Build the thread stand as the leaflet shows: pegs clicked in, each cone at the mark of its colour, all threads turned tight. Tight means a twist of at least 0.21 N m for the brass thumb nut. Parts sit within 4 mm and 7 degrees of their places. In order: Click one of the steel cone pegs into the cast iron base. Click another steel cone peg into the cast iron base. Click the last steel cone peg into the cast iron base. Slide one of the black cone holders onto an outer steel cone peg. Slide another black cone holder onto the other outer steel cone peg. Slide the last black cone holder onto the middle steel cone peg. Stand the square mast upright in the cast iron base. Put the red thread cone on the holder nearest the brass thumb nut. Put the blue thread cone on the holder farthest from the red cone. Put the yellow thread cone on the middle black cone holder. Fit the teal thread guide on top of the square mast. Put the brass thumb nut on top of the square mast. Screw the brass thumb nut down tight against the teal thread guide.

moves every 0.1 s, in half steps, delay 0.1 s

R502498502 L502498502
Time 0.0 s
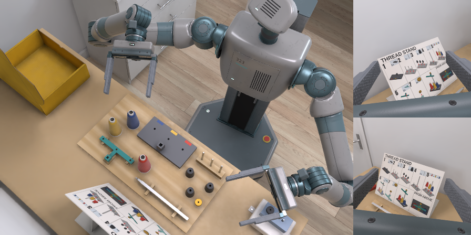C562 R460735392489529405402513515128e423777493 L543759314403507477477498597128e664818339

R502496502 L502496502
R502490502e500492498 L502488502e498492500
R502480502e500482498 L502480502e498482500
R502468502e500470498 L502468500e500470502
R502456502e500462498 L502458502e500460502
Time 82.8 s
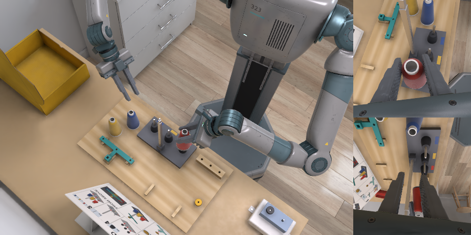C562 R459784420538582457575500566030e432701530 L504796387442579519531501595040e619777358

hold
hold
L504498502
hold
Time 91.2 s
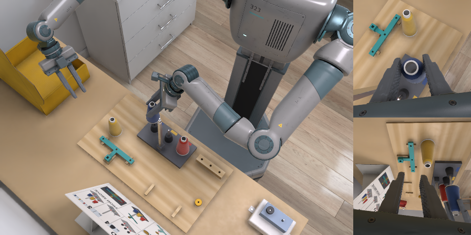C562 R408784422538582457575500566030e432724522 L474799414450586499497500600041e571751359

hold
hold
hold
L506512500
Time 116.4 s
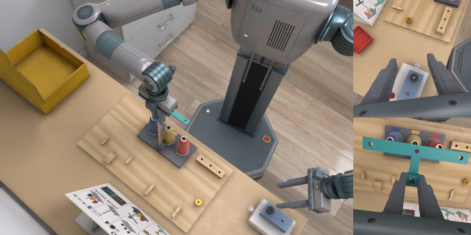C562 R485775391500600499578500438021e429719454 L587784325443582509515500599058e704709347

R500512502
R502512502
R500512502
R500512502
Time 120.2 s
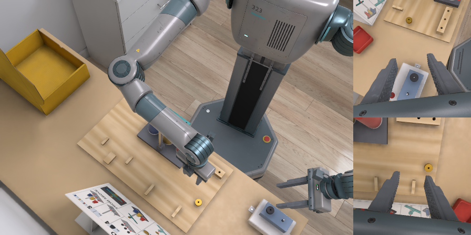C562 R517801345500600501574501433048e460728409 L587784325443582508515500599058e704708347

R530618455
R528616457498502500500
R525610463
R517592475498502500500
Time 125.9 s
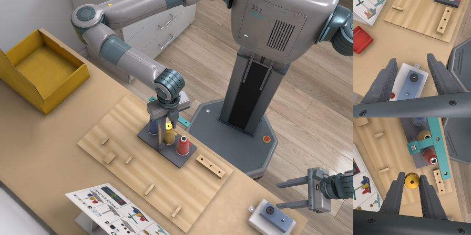C562 R492769383500600498590501545028e431705443 L587784325443582509515500599058e704708347

R481496533
R493498514
R498498504500498500500
hold
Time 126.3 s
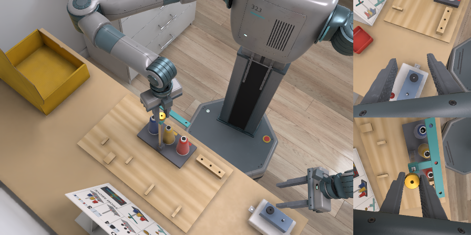C562 R488768390499600499586502552028e428704451 L587784325443582508515500599058e704709347

hold
hold
hold
R500500506
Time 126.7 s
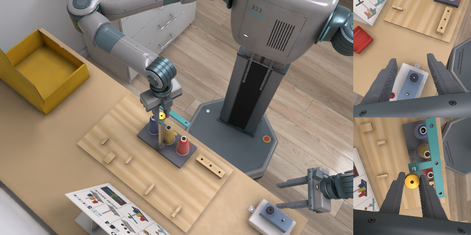C562 R488768390499600499585501552028e428704451 L587784325443582508515500599058e704708347

R498502510
R497504514
R495504516
R495504514
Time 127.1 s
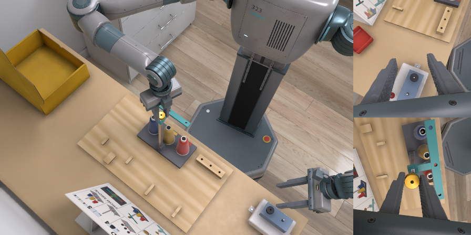C562 R487769392499600499585501552028e427705452 L587784325443582509515500599058e704708347

R494506512
R496510508
R498512506
R500512504
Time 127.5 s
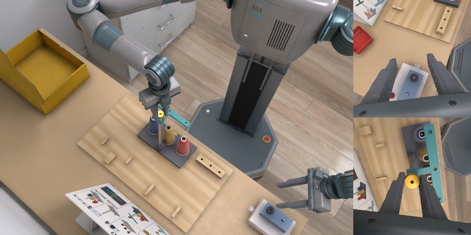C562 R486770393499600499585501552028e427705454 L587784325443582508515500599058e704708347

R500512502
R500512502
R500512502
R500512502
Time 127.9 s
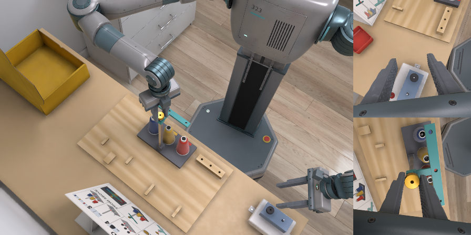C562 R486773393499600499585501552028e427707454 L587784325443582509515500599058e704708347

R500512502
R500512502
R500512504
R500498504
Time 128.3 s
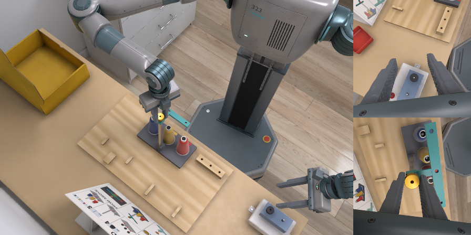C562 R486775393499600498585502552028e427708454 L587784325443582508515500599058e704708347

hold
hold
hold
hold
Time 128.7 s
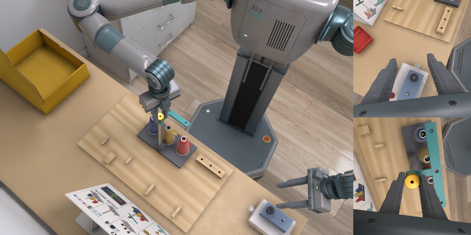C562 R486775393499600499585501552028e427708454 L587785325443582509515500599058e704709347

hold
R502498504500546500500
R500498504500590500500
R500498504500626498500
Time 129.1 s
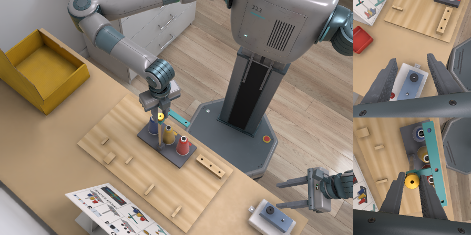C562 R486775393499600498591502541028e427708454 L587784325443582508515500599058e704708347

R500498504500634498500
R500498504500636498500e504508494
R500498502500636500500
R500498504500636500500
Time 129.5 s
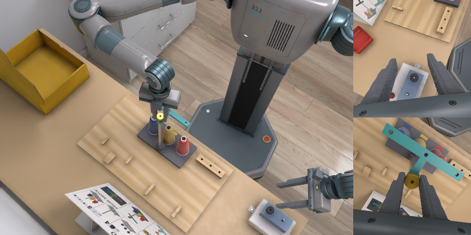C562 R486775393499600499594500465028e427710454 L587784325443582509515500599058e704709347

R500498504500636500500
R500498504500636500500
R500498504500636498500e502506498
R500498504500636498500
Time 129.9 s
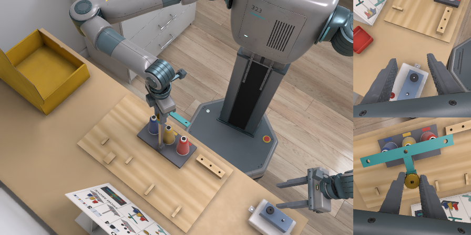C562 R487775393499600499539499408028e427712454 L587784325443582509515500599058e704709347

R500498504500636498500
R500498504500636500500
R500498504500636498500
R500498504500636498500e502510498
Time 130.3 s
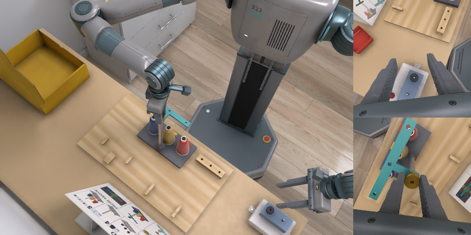C562 R487775393499600498452498412028e428714454 L587784325443582508515500599058e704708347

R500498504500638498500
R500498504500638498500
R500498504500636498500
R500498504500636498500e502510498
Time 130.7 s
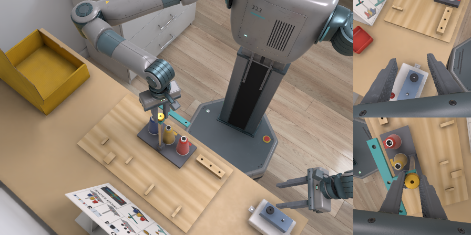C562 R487775393499600498403499475028e428716455 L587784325443582509515500599058e704708347

R500498504500636498500
R502498504500636498500
R502498504500636498500
R500498502500636498500e500510500
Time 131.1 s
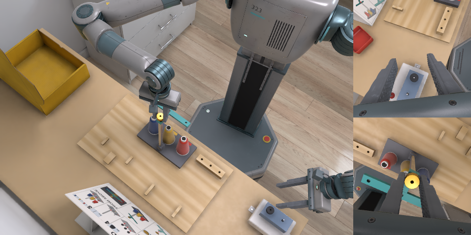C562 R487775393499600498410500544028e428718455 L587784325443582509515500599058e704708347

R500498502498636498500
R500498504498636498500
R500498504498636498500
R500498504500636498500
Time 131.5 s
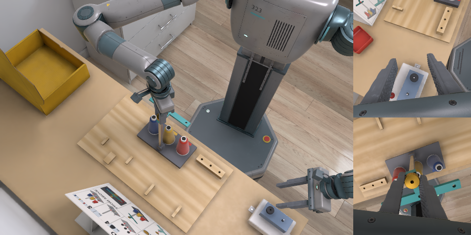C562 R487775393499600498469502595028e429720455 L587784325443582509515500599058e704709347

R500498502500630498500
R500498504500592500500e502508496
R500498504500548500500
hold
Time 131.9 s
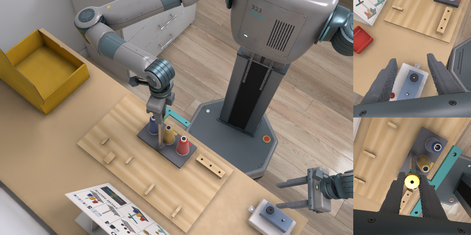C562 R487775393499600497536503593028e429723455 L587784325443582509515500599058e704708347

hold
hold
R500498502502456502511
R500498502502412502500
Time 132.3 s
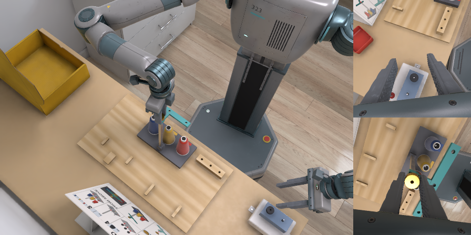C562 R487775393499600498535503594036e429722455 L587784325443582509515500599058e704708347

R500498502502376504500
R500500502502368502500e496486500
R500500504502366504500
R500500504502366502500
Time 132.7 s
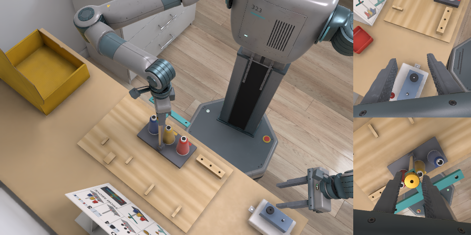C562 R487775393499600498471501596039e429721454 L587784325443582509515500599058e704708347

R500498502500366502500
R500498502500366502500e496484502
R498498502500364502500
R500498502500364504500
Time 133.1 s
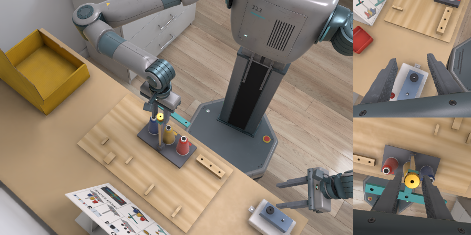C562 R487775393499600498411500546039e429719455 L587784325443582509515500599058e704708347

R500498502502364504500
R500498504502366504500
R500498504502366502500e498482498
R500500504502366502500
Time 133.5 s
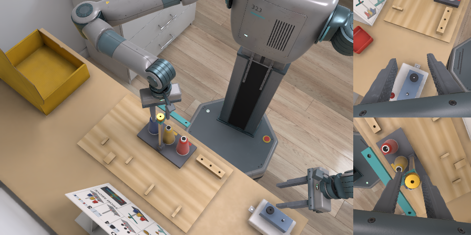C562 R487775393498600498405498468039e428716454 L587784325443582509515500599058e704708347

R500498502502366502500
R500498502502366502500
R500498502502364502500
R500498502500364502500
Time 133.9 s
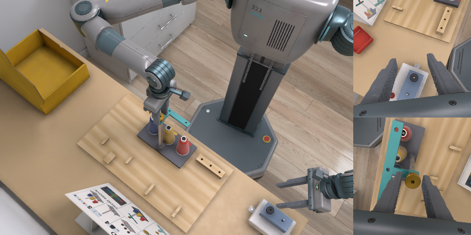C562 R487775393499600498457498410039e428714454 L587784325443582509515500599058e704709347

R500498502500364502500e498488500
R500498502500366502500
R500500502502366502500
R500500502502366504500
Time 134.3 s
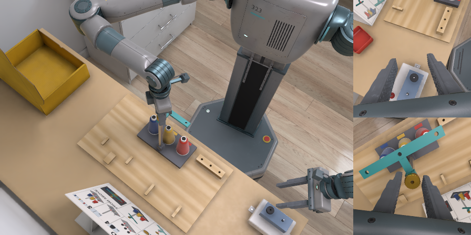C562 R487775393500600498535498406039e427712455 L587784325443582509515500599058e704709347

R500498502502366504500
R500498504502364504500e500484494
R500498504502364502500
R500498504502364502500
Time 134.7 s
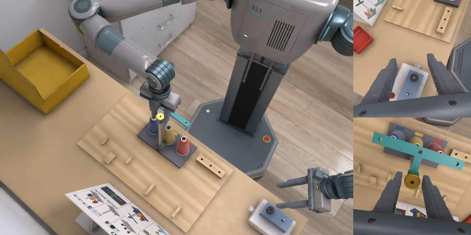C562 R487775393499600499592500460039e427711454 L587784325443582508515500599058e704709347

R500498502502366502500
R498498502500374502500
R500498502500410502500
R500500504500452500500
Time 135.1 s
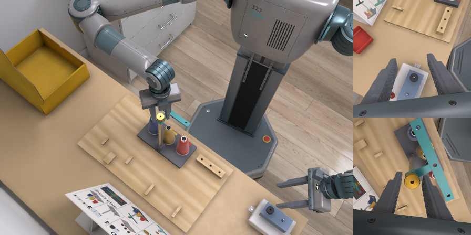C562 R486775393499600498591501541039e427708454 L587784325443582509515500599058e704708347

hold
hold
R500498502
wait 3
R500498502
hold
